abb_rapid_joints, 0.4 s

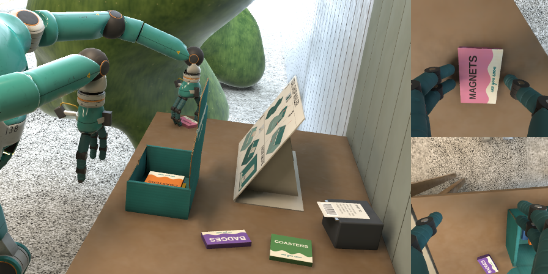R joints 91 74 -59 123 98 -93 -20, 407 -205 163, 1 1 -100, 0 100 1, 104, tips 0 -62 145, 12 60 147, -12 60 147. L joints 83 77 -86 52 -72 71 37, 532 568 17, 0 0 -100, 69 72 0, 68, tips 0 43 145, 12 -42 147, -12 -42 147. Torso joints 440. Base. Camera 752 -1354 728, -7 93 -37, 99 12 10
T_ROB_R: MoveAbsJ [90.9,74.4,-58.6,123.0,97.6,-93.1,-19.7], vmax, fine, tool0;
T_ROB_R: g_MoveTo 104.4;
T_ROB_R: Set_thumb [0.0,-61.7,145.4];
T_ROB_R: Set_index [11.5,59.9,147.0];
T_ROB_R: Set_middle [-11.5,59.9,147.0];
T_ROB_L: MoveAbsJ [83.2,77.2,-86.0,52.4,-71.8,70.8,37.2], vmax, fine, tool0;
T_ROB_L: g_MoveTo 67.8;
T_ROB_L: Set_thumb [0.0,43.1,145.4];
T_ROB_L: Set_index [11.5,-41.8,146.7];
T_ROB_L: Set_middle [-11.5,-41.8,146.7];
Set_torso [439.6];
Set_base [0.0,0.0,0.0];

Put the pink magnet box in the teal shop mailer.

T_ROB_R: MoveAbsJ [91.1,74.1,-58.7,122.6,97.7,-93.4,-19.7], vmax, fine, tool0;
T_ROB_R: g_MoveTo 104.9;
T_ROB_R: Set_index [11.5,61.0,146.9];
T_ROB_R: Set_middle [-11.5,60.2,147.0];
T_ROB_L: MoveAbsJ [83.1,77.3,-86.1,52.8,-71.9,70.4,37.5], vmax, fine, tool0;
T_ROB_L: g_MoveTo 57.5;
T_ROB_L: Set_thumb [0.0,35.1,145.4];
T_ROB_L: Set_index [11.5,-34.4,146.7];
T_ROB_L: Set_middle [-11.5,-34.4,146.7];
